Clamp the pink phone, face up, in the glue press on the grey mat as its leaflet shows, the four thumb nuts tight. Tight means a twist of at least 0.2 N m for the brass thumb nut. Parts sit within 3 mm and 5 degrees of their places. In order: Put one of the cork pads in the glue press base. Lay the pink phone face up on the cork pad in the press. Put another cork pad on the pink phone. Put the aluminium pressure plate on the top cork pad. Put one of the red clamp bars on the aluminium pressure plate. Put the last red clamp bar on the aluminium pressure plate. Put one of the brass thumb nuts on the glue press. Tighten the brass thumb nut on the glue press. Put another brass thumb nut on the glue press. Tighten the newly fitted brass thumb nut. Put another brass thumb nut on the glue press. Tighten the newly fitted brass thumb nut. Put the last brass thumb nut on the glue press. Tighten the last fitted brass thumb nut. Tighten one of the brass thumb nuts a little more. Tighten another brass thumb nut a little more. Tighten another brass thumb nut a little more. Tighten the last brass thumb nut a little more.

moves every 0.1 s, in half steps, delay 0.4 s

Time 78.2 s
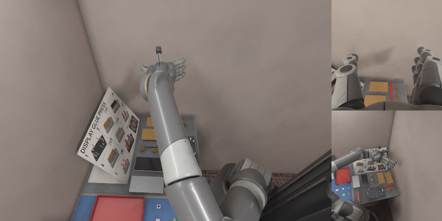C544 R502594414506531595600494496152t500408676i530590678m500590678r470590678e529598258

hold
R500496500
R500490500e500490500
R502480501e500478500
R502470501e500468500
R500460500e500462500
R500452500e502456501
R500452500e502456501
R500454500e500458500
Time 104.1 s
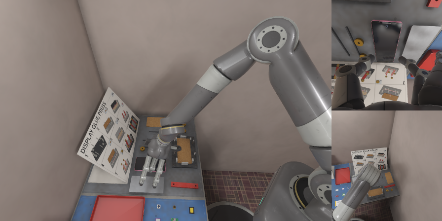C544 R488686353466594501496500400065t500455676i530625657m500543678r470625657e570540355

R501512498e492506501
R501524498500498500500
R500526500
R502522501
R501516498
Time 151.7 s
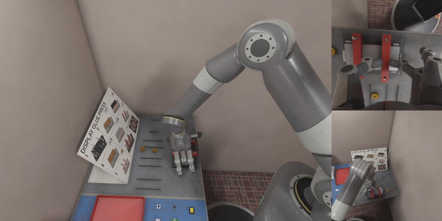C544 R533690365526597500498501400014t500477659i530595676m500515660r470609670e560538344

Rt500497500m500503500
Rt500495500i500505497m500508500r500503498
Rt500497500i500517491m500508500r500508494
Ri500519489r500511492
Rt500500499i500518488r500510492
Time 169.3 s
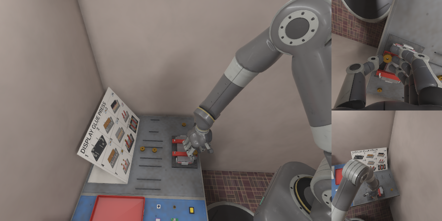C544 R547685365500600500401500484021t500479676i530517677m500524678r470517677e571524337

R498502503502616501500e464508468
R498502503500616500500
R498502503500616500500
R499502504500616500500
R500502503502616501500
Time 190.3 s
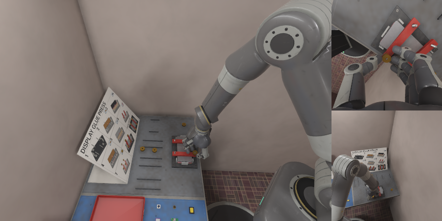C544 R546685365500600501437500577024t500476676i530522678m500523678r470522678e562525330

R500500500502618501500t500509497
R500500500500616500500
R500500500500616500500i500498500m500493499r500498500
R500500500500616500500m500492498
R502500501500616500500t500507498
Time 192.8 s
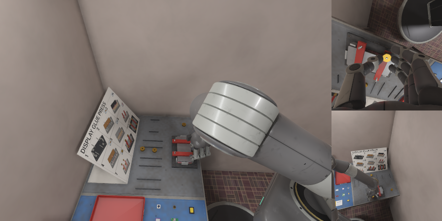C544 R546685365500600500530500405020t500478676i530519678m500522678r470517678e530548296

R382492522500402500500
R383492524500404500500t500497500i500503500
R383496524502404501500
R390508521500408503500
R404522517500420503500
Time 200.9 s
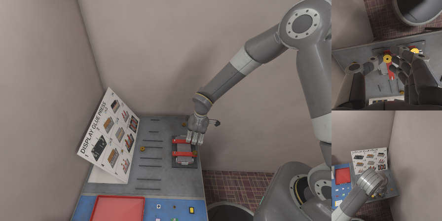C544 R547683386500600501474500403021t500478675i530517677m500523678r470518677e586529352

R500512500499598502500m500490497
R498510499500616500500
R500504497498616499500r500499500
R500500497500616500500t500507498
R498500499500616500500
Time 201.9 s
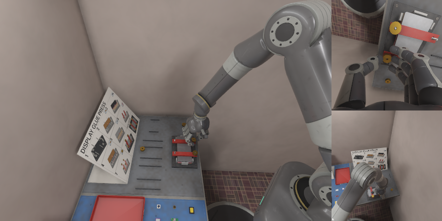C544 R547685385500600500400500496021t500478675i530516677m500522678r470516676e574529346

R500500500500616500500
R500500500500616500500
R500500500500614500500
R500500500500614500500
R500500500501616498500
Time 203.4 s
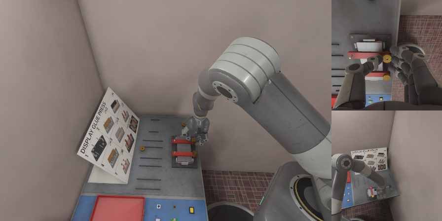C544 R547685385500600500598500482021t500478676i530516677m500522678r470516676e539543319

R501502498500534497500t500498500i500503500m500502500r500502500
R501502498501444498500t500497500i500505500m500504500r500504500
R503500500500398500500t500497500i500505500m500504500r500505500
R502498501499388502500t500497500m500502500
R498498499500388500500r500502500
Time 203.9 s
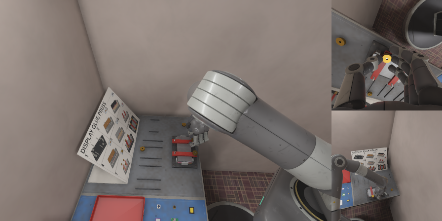C544 R547685385500600500531500405023t500476676i530516677m500523678r470516676e529554311

R498500499500386500500i500503501r500502501
R500500500500384500500i500503501r500503501
R502498501500384500500i500504501r500504501
R500498500500384500500r500503501e540472533
R500500500500384500500
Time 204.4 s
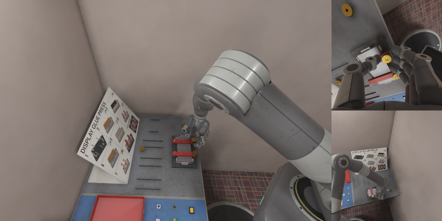C544 R547685385500600500591500459031t500472676i530521677m500526678r470521676e537545317

R500500500500384500500
R500498500498384499500
R501500498498384499500
R500500500499386502500
R502500501499386502500
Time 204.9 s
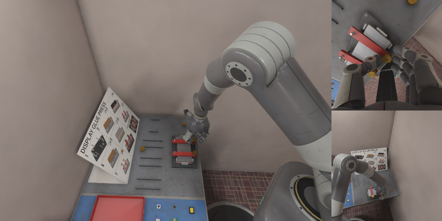C544 R547686385500600501576500565031t500472676i530525678m500526678r470525678e548536327

R502498501500384500500
R500500500500384500500
R498500499500386500500
R500500500500384500500
R500500500498384499500
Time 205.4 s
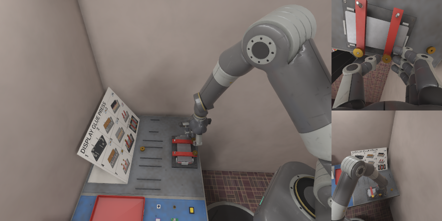C544 R547685385500600500475500597031t500472676i530525678m500526678r470526678e561531337

R500500500498386499500
R500500500500386500500
R500500500500384500500e534502521
R500500500500384500500t500501500m500499500r500499500
R500500500500386500500t500505500i500496500m500495500r500495500
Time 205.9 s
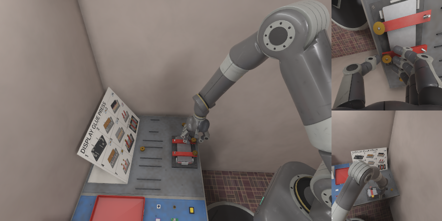C544 R547685385500600500402500519031t500472676i530525678m500526678r470526678e572530345

R503500500500386500500
R503500500500416500500t500505500m500495500r500495500
R500500500500464500500t500501500i500496500m500499500r500496500
Rt500499500i500496501
Rt500504499i500499500m500497499r500499500
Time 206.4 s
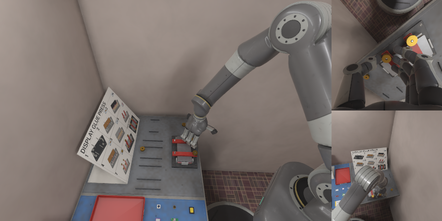C544 R547685385500600500440501420029t500473676i530525678m500525678r470524678e582530351

Rt500508497i500499499m500495498r500498499
R500500500499532502500t500511496i500498498m500494498r500497498
R498500499499580502500e472496484
R498498499498608499500m500493498r500498499
R498498499498616499500
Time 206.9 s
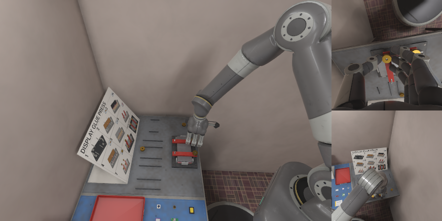C544 R547685385500600501475501403024t500475676i530519678m500523679r470519678e585531354

R498500499500618500500
R498498499500616500500
R498498499500616500500
R497500500500618500500
R497498500501616498500
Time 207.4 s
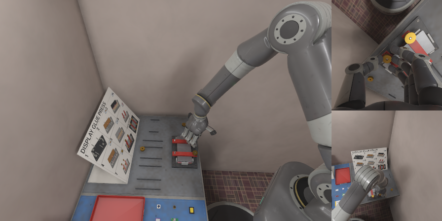C544 R547686385500600499416500445022t500478675i530518676m500523678r470516676e579530350

R497498500501616498500
R499500502500616500500t500508498e456506466
R499498502500618500500
R499498502500616500500m500492498
R499500502501616498500
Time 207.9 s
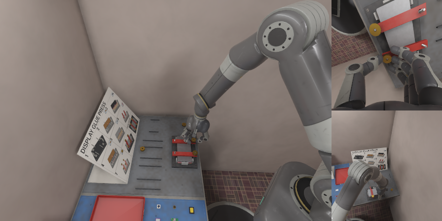C544 R547685385500600500414500552022t500478675i530518676m500523678r470516676e569530343

R502500501501616498500t500509497
R502500501501616498500i500499500r500499500
R502500501500616500500
R502500501502616501500
R503500500501616498500
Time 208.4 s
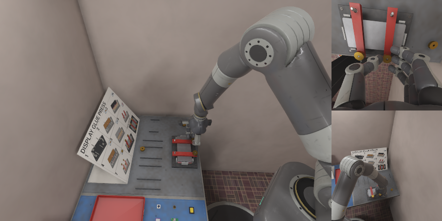C544 R547686385500600500510500600022t500478676i530518676m500523678r470516676e557533334

R503498500501616498500
R503500500500614500500
R503500500500614500500
R504500498500614500500
R502500497500612500500m500491497
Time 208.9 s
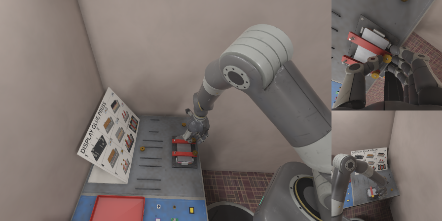C544 R547685385500600500594500534022t500478676i530517676m500523679r470515676e544539324

R502500497498612499500t500504499m500495499
R502500497498610499500t500501500m500500501
R502500497500568500500t500499500i500502500m500502500r500502500
R501500496500478500500t500497499i500503500m500503499r500503500
R501500498498412499500t500497499i500505500m500504499r500505500
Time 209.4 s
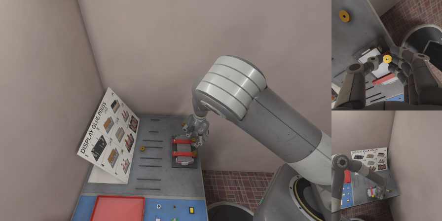C544 R547685385500600500573500431021t500478676i530517676m500523679r470515676e533549314

R503500500500390500500t500497499m500503500
R500500500500386500500t500497500r500503500
R500500500500386500500t500498500r500503500
R500500500500384500500i500502501m500499500r500504501
R500498500500384500500i500503501r500505501
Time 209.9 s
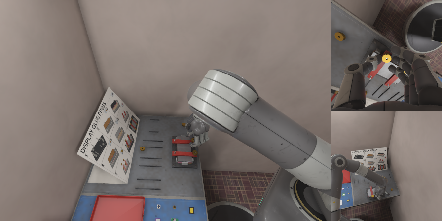C544 R547685385500600500558500419028t500475676i530519676m500526678r470517676e531551312

R500498500500384500500i500503501m500499499
R500498500500384500500i500503501r500503501e540472533
R500500500500384500500
R501500498500384500500
R503500500500384500500
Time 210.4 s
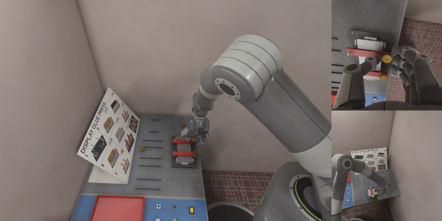C544 R547686385500600500599500516031t500472675i530523677m500527679r470523677e543540322

R500498500498384499500
R500500500498384499500
R500500500499386502500
R502500501499386502500
R502498501500384500500
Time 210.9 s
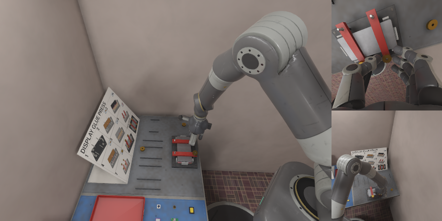C544 R547686385500600501528499596031t500472675i530526678m500526678r470526678e555533332

R500498500500384500500
R498500499500386500500
R500500500500386500500
R500500500498384499500
R500500500498384499500e530502523
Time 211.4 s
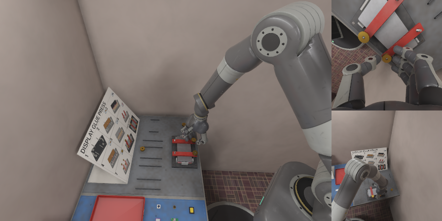C544 R547685385500600500425499566031t500472675i530526678m500526678r470526678e567530341

R500500500500386500500
R500500500500386500500t500504500i500495500m500496500r500496500
R501500498500386500500
R500500500500398500500m500496500r500496500
R500500500500444500500t500504500i500495500m500496500r500496500
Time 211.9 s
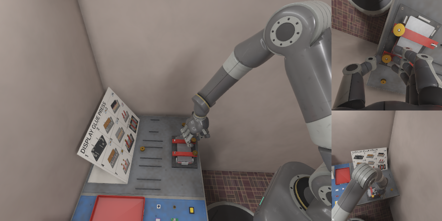C544 R547685385500600500408500461031t500472675i530526678m500526678r470526678e577530348

R500500500499484502500t500499500m500495500r500496500
Rt500501500i500500499m500499500r500501500
R500500500500502500500t500505498i500500499m500498499r500500499
Rt500510497i500498499m500497498r500498499
Rm500496498
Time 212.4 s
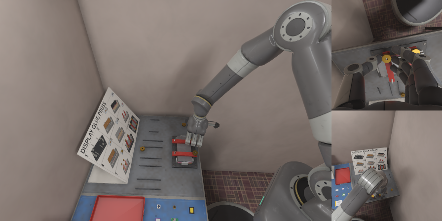C544 R547685385501600500474500403024t500475676i530521678m500523678r470521678e585531354

R498500499500516500500i500497499m500495498
R500500497500560500500m500493499r500498500
R500500497500600500500i500498500
R498500499500616500500m500493498
R498500499500618500500t500508498m500493498r500499500e456496471
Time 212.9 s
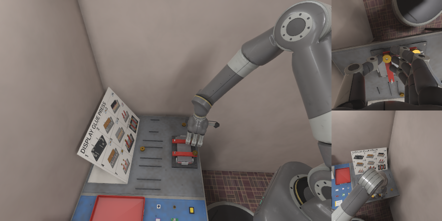C544 R547685385500600500475500403022t500477675i530518677m500523678r470519677e585531354

R498500499500618500500r500499500
R498500499500618500500i500499500m500492498
R498500499500616500500r500499500
R498500499500616500500
R497500500500616500500t500509497i500499500r500499500
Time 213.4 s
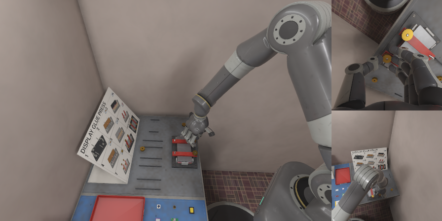C544 R547685385500600500410500457022t500477675i530515677m500523678r470517677e577530349

R497500500500616500500m500491498
R499500502500616500500
R499500502501616498500
R499500502501616498500e451514462
R500500500500616500500
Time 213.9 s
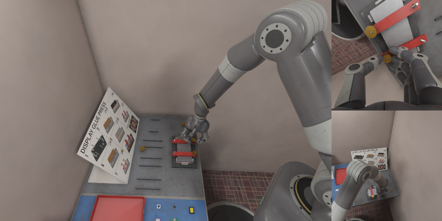C544 R547685385500600500422500563022t500478676i530514677m500523678r470516677e567530342

R500500500500616500500
R502502501500616500500
R502502501501616498500
R502500501501616498500
R500500500500616500500
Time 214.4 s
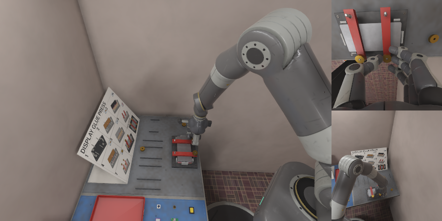C544 R547685385500600500523500597022t500478675i530514677m500523679r470515677e555533333

R501502498500616500500
R503502500501616498500i500499500m500490497r500499500e452542458
R501500498501614498500
R501500498500612500500
R501502498500612500500t500506499m500493498
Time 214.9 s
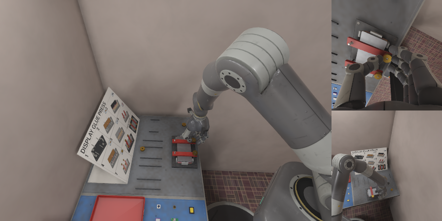C544 R547685385500600500598500521022t500478675i530514677m500523679r470515677e543540323

R503502500500612500500t500502500m500498500
R501502498500594500500t500499500i500501500m500501500r500501500
R501502498500516500500t500498500i500503500m500503500r500503500
R501502498498432499500t500496499i500505500m500504499r500505500
R503502500498394499500t500495499i500507500m500505499r500507500
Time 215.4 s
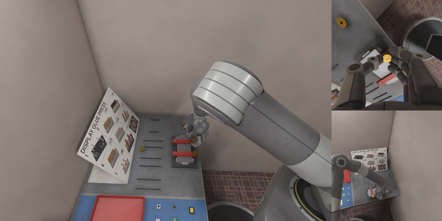C544 R547685385500600500563500422021t500478675i530513677m500523679r470514677e532551312

R501500498500388500500t500495500i500509501m500502500r500508501
R498498499500386500500i500508501r500507501
R500498500500384500500t500499501m500499500
R500500500500384500500i500503501
R500500500500384500500
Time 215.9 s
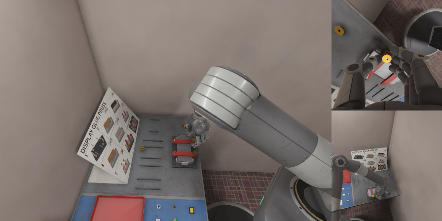C544 R547686385500600500568500427029t500474675i530517677m500526678r470519677e532550313

R500500500500384500500
R500498500500384500500
R500498500500384500500
R500500500498384499500
R502500501498386499500e538484532
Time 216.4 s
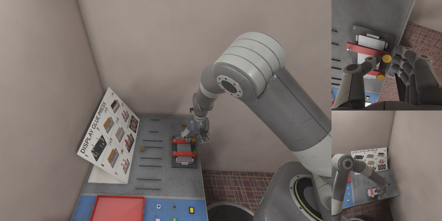C544 R547686385500600500596500529032t500471676i530525678m500527679r470525678e544539323

R502500501499386502500
R501500498499384502500
R500498500500384500500
R500500500500384500500
R500500500500384500500
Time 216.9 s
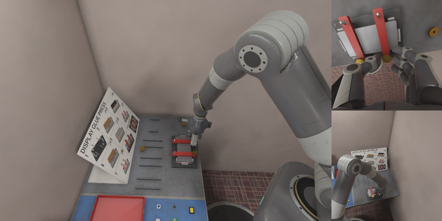C544 R547685385501600501515499599032t500472676i530526678m500527679r470525678e556533333

R502500501500386500500
R501500498498386499500
R500500500498384499500e530500523
R500500500500384500500
R500500500500386500500
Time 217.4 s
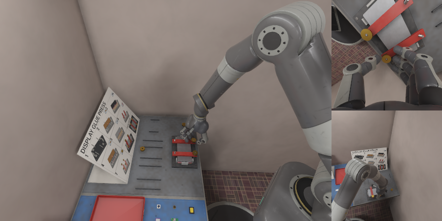C544 R547685385500600501417499556032t500472676i530526678m500527679r470525678e568530342

R500500500500386500500t500503500i500497500m500496500r500499501
R500500500500384500500t500506500i500495500m500494500r500496501
R500500500500388500500i500495500m500494500
R500500500500426500500t500506500i500495500m500494500r500494500
R500500500500472500500t500503499i500499500m500498499r500499499
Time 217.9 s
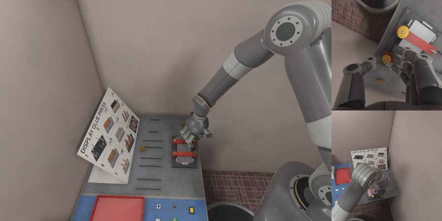C544 R547685385500600500413500450032t500472676i530526678m500527679r470525678e577530349

Rt500506497i500499499m500496498r500498498
Rt500509496i500498498m500494497r500497498
R500500500500504500500
R498498499499542502500t500509497i500497499m500493498r500497500
R500498497499588502500
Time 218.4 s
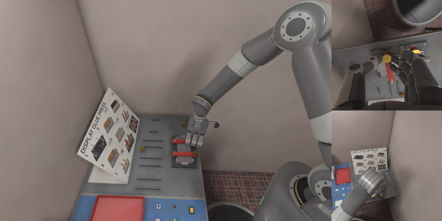C544 R547685385500600500475500403023t500476677i530520678m500522679r470520678e585531354

R500500497500612500500
R498500499500618500500
R498498499500618500500m500492498e458496470
R498498499500618500500
R497500498500618500500
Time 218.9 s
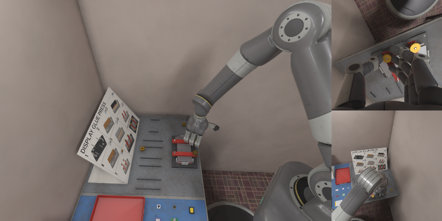C544 R547685385500600500445500416021t500478675i530517676m500522678r470517677e582530352

R498500499500616500500
R498498499500618500500
R498498499500618500500
R497500500500618500500
R497500500500618500500i500499500m500491497
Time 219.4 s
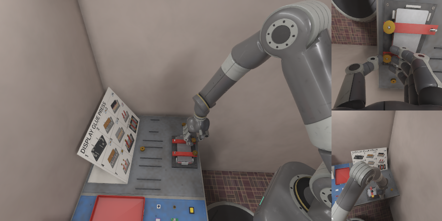C544 R547686385500600500401500513021t500478675i530516676m500522678r470517677e572530345

R499498502500616500500e453512463
R499500502500616500500
R499500502501616498500
R500498500501616498500
R500500500503616500500
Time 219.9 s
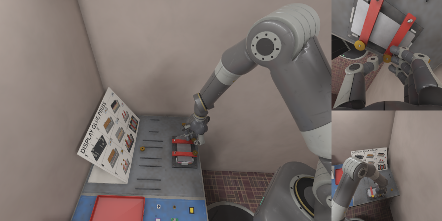C544 R547685385500600500470500595021t500478675i530516676m500523679r470517677e561531337

R500500500502616501500
R502500501500614500500
R502500501500614500500
R500500500501616498500
R501500498501616498500
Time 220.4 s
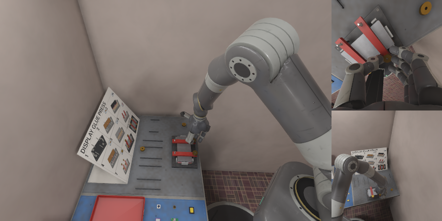C544 R547685385500600500573500568021t500478675i530515676m500523679r470517677e548536327

R501500498500614500500
R501500498500612500500t500507498r500499500
R501500498500610500500t500503499m500496499
R501500498500610500500t500499500m500501500r500501500
R501500498498550499500t500498500i500502500m500502500r500503500
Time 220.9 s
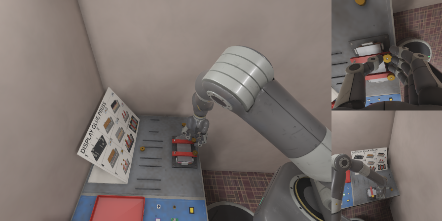C544 R547685385500600500593500464021t500479675i530515676m500523679r470517677e536546317

R501500498498458499500t500498500i500504500m500503500r500504500
R501500498500404500500t500497500i500505500m500504500r500505500
R500500500500390500500t500497500i500504500r500504500
R500500500500388500500t500497499e532462530
R500498500500386500500t500499500i500503501r500503501
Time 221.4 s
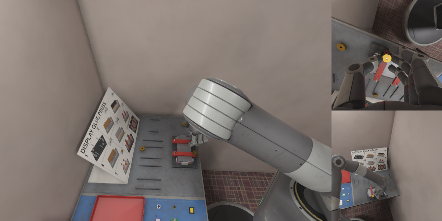C544 R547685385500600500531500405024t500476676i530516676m500524679r470517677e528556310

R500498500500384500500t500499500i500504501m500500499r500503501
R500498500500384500500i500504501m500499499
R502500501500384500500i500503501r500502500
R500500500500384500500t500499500i500502501r500502500
R500500500498384499500i500502501
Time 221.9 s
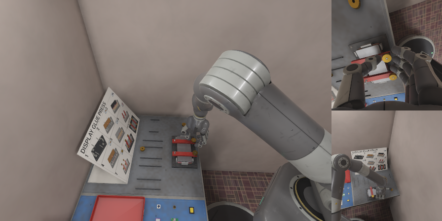C544 R547686385501600500597499476031t500473675i530521676m500527679r470522677e537545317

R500498500498384499500
R500498500499384502500
R502500501499384502500
R503500500500384500500t500505500i500495500m500495500r500496500
R500500500500384500500
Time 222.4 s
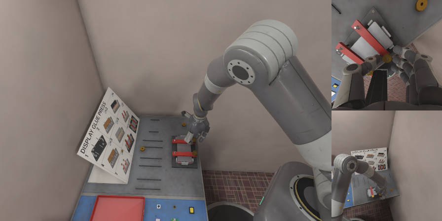C544 R547686385501600501564499577031t500472676i530525678m500527678r470526678e549536328

R500500500498386499500i500495500r500496500
R500498500500386500500t500505500i500495500m500495500r500496500
R500498500500430500500t500499500m500500499r500496500
R500500500500524500500t500503499i500499500m500499500r500499500
R500502500500594500500t500506498i500499499m500497499r500499500e463508476
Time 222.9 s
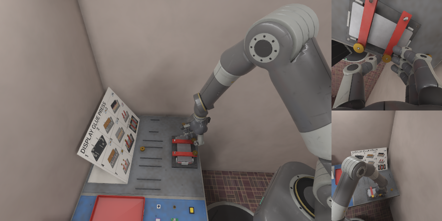C544 R547686385500600501457499590026t500475676i530523678m500523678r470523678e562531338

R498502499500616500500t500510497i500498499m500495499r500498499
R498500499500616500500t500509497
R500500500500616500500t500509497i500497499m500493498r500497499
R499500502500616500500i500497499m500492498
R499500502500616500500t500507498
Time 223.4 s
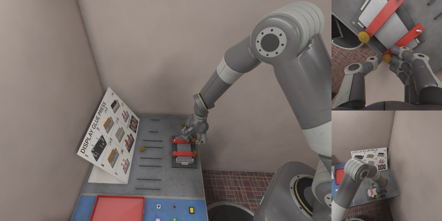C544 R547685385500600500441500581023t500476676i530519678m500523678r470520678e564530339

R502502501502616501500e452524461
R502502501501616498500r500499500
R502502501501616498500t500507498i500499500
R502502501500616500500m500491498
R503500500500616500500
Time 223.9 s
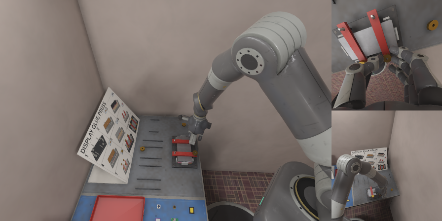C544 R547685385500600500548500588020t500480675i530515677m500523678r470517677e552534330

R501502498500616500500i500499500m500491497r500499500
R501502498501614498500
R501502498498612499500t500505498
R501502498498610499500t500504499i500501501m500492498r500501501
R501502498500610500500t500503500i500502501m500494498r500502501
